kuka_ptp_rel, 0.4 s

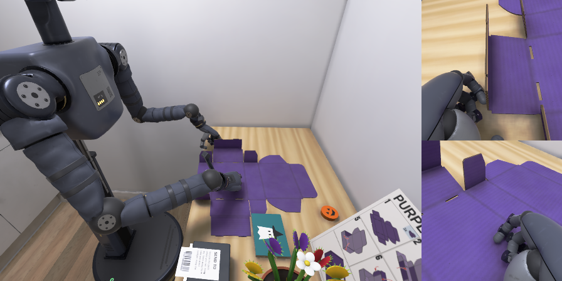R joints 23 16 -37 78 49 -48 8, 532 -12 12, -19 44 -88, 92 40 0, 42, tips 15 8 117, 15 86 118, 6 44 74, -10 40 66, -21 39 59. L joints -3 19 -11 111 14 -74 45, 455 202 32, -7 -35 -93, -92 -34 20, 29, tips 16 -17 107, 16 -78 108, 6 -44 75, -10 -40 66, -21 -39 60. Torso joints 788. Base. Camera 520 -613 660, -6 82 -57, 100 5 -4

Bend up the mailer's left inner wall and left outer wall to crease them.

R: PTP_REL {A1 0.02, A2 0.03, A3 0.02, A4 -0.03, A5 0.10, A6 0.01, A7 -0.07}
R: GRIP(40.2)
R: SET_thumb({thumb_x 0.5, thumb_y -1.0, thumb_z 0.3})
L: PTP_REL {A1 0.07, A2 4.57, A3 -1.36, A4 1.19, A5 11.67, A6 6.61, A7 -11.41}
L: GRIP(26.6)
